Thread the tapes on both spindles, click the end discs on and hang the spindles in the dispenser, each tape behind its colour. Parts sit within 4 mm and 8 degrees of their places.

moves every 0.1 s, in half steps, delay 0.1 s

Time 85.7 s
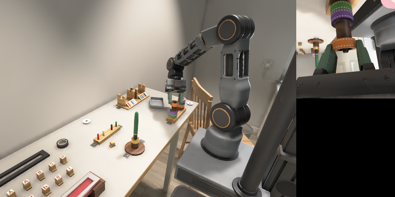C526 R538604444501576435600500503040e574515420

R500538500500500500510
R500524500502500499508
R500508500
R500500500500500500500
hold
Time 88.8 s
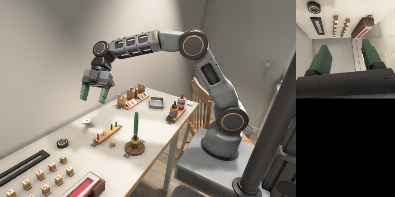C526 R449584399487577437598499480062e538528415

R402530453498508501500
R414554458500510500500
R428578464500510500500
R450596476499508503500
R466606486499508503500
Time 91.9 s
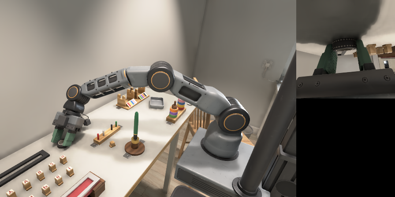C526 R423625386480577439595500468040e513559411

R500500500500500500495
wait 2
R500476500
R501448502
R513420507
R525410514
R546410524
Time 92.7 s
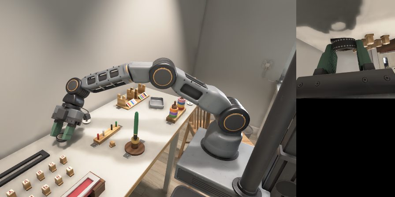C526 R424615386479577439595500468040e515554411

R563424536
R578438544
R587452548
R592464550
R595474551
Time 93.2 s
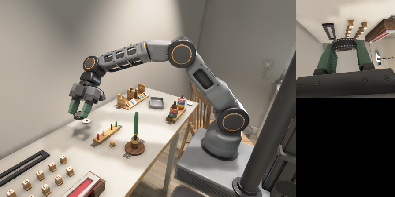C526 R441597396479576439595501468040e531534414

R596482553
R596488553
R597492554
R598496553
R598498553
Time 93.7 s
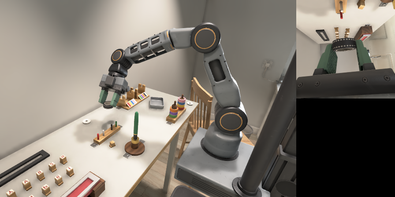C526 R466592410479576439595501468040e550521416

R598500553
R597502554
R597502554
R598502553
R599502555
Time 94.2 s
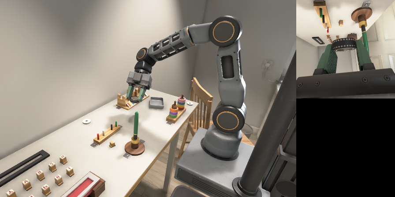C526 R492591425479576439595501468040e566516416

R598502556
R597504554
R598504553
R598504553
R598508553
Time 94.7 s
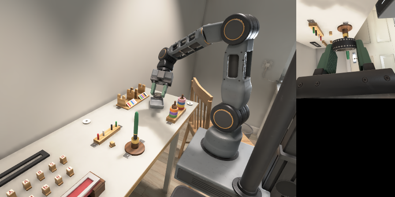C526 R520592441479576439595501468040e577514414

R594510553
R578514544
R559518533
R531514518
hold
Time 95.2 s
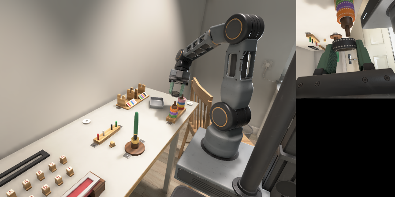C526 R539595452479576439595501468040e579514416

R501500502
hold
hold
hold
R492502479
R483506462
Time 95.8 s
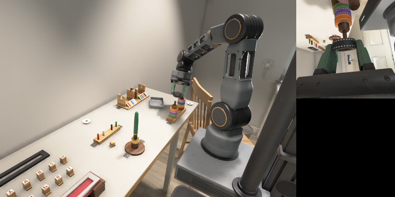C526 R540595453479577439595500468040e579514417

R484520459
R487534471
R493538486
R497534495
R500532500
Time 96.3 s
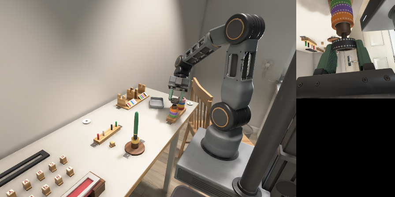C526 R537601444479576439595500468040e579514415

R500532500500500500510
R500520500500500500508
hold
hold
hold
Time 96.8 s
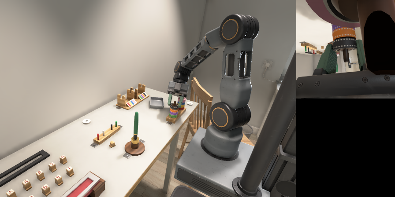C526 R537607444479576439595500468049e577514418

hold
hold
hold
R501472502500500500514
R496444502502500499510
R479432497505504497500
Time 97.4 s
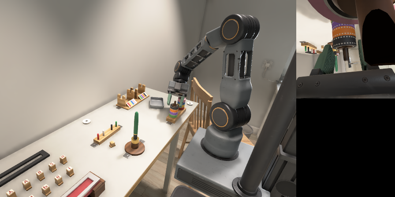C526 R537605444479576439595500468048e578514417

R454436494509508496500
R426450490513510495500
R403468486515512495500
R392482485517514494500
R388488487516516492500
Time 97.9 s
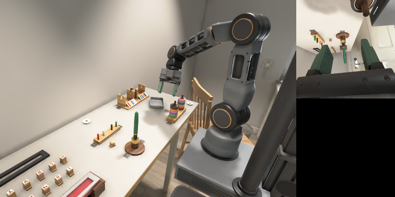C526 R522591442479583448592500462058e580513409

R390494486516514492500
R387498485516514492500
R387502485516514492500
R388502487516514492500
R388504487516514492500
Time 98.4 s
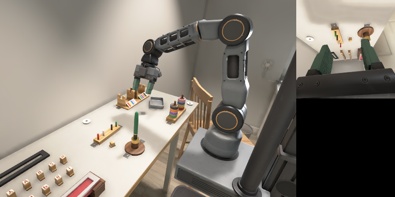C526 R493589438480591464587499450058e570515414

R390506486516516492500
R390510486515514490500
R390516486515514490500
R393526487513514491500
R394534486513514491500
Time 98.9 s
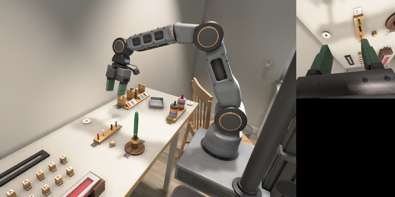C526 R461591433486597481579500438058e544525417

R400548488514514488500
R410564489514514488500
R427582492514514488500
R445592497513514487500
R466588499510512488500
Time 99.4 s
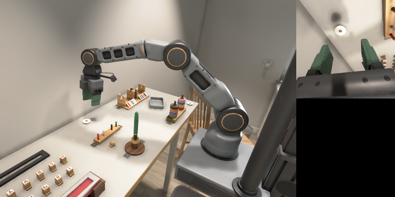C526 R440604429494600494571500430058e525541417

R487572500507508492500
R498540501505504497500
hold
hold
hold
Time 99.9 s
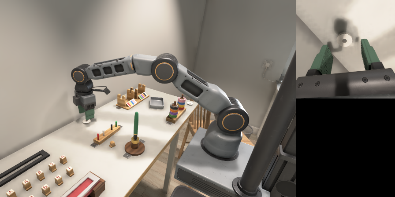C526 R435618429500600500566500425058e517552416

R499524503
R497544504
R499552503
R500542500
R500524500
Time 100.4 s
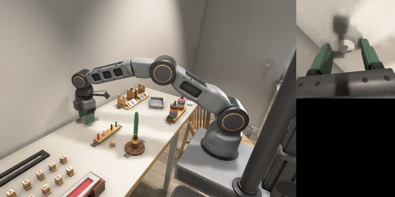C526 R435627430500600500566500425058e515555417

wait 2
R500502500500500500460
R500502500500500500460
R500502500500500500460
hold
R500502500500500500460
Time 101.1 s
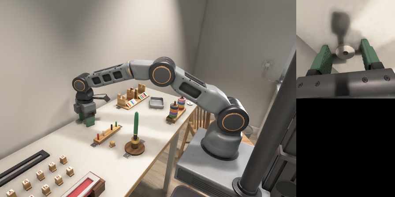C526 R435628430500600500567500425055e515556417

R500502500500500500460
R500502500500500500463
hold
hold
hold
R500478500
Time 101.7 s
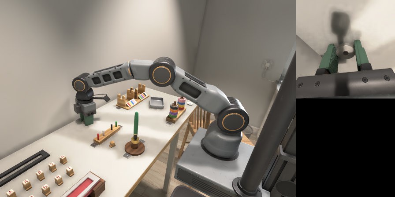C526 R435628430500600500567500425034e515556417

R503450501
R510420502
R522408504
R539406507
R559412511
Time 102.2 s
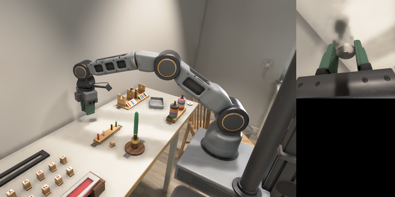C526 R439609430500600500567500425034e522545416

R579428514
R591444517
R599460515
R605472517
R607482518
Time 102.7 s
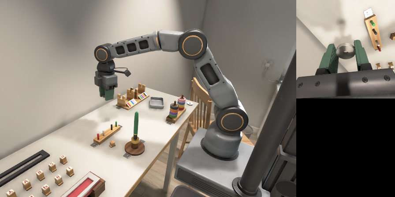C526 R461596434499600500567500425034e538528416

R608488519
R607494518
R607498518
R608500519
R608500519
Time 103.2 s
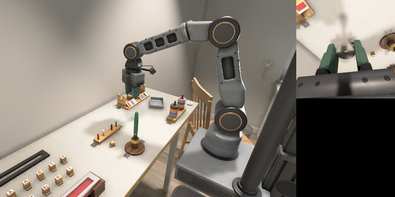C526 R489594439499600500566500425034e562516413

R610500519
R608502519
R610502519
R607504518
R607506518
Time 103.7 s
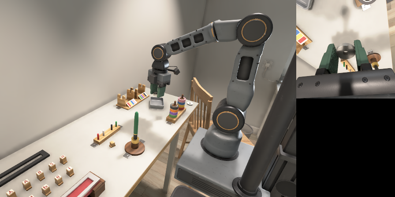C526 R518594445499600500566500425034e583513405

R606508519
R589514516
R564518512
R533512508
hold
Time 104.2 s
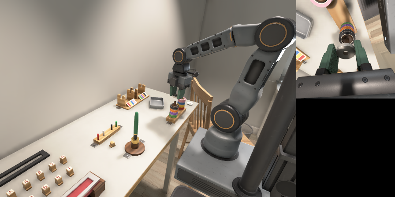C526 R540597449499600500566500425034e594514394

hold
R500500500
R499502498
R493512495
R487522491
R489522492
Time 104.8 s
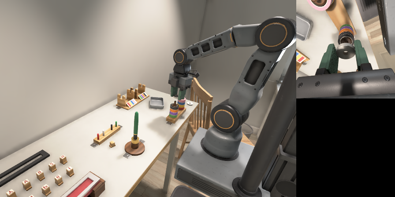C526 R540598448500600500567500425034e594514394

R496518496
R499516498
R500518500
R500522500
R500524500
